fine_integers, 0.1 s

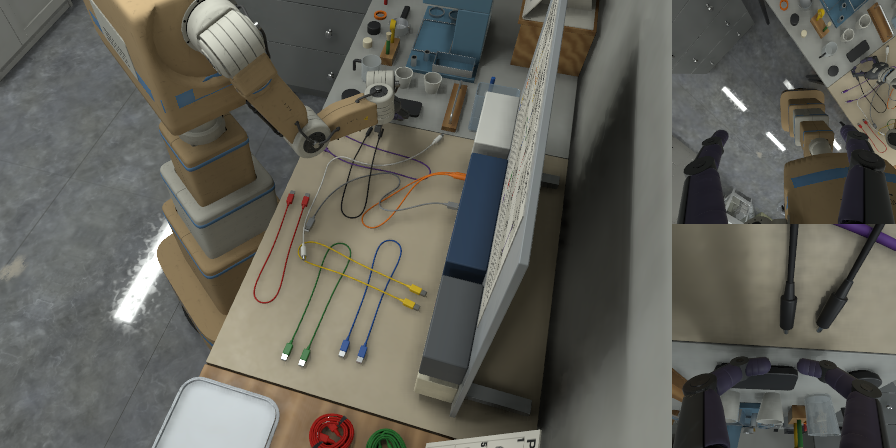R 463 -201 12, 34 29 -89, -64 77 1, 26, tips 0 -22 130, 0 21 131. L 359 198 556, 0 0 -100, 0 -100 0, 126, tips 0 75 146, 0 -74 147. Base. Camera -298 -1099 1177, 31 48 -82, 82 -57 -3
46334,-20052,1170,-9199,25335,2268,2625,0,-2180,12973,0,2105,13095,35860,19820,55637,-31408,-9,45,12610,0,7454,14603,0,-7406,14654,0,0,0

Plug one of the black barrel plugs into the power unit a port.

45925,-20451,405,-9146,25298,2229,2620,0,-2192,12975,0,2096,13082,35833,19815,55641,-31415,-10,28,12610,0,7454,14603,0,-7406,14655,-2,-2,-1
